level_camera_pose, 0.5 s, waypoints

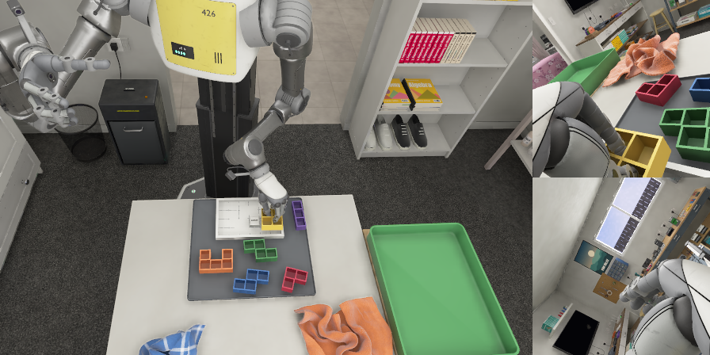R -279 412 504, 96 -15 -23, -23 4 -97, 104, tips 9 -10 133, 25 112 135, 7 113 135, -11 113 131. L 84 1012 625, 8 97 -23, -74 21 64, 0, tips 17 -39 134, 17 -61 134, 7 -49 68, -11 -47 60. Base. Camera 1087, 5 79 61, 100 -6 0
R430603376596485477477504403104t500500500i500500500m500500500r500500500 L521753406508597477426521564000t500500500i500500500m500500500r500500500 B500500500

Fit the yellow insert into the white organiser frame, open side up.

L520754407509597478425521563000t501486495i502512495
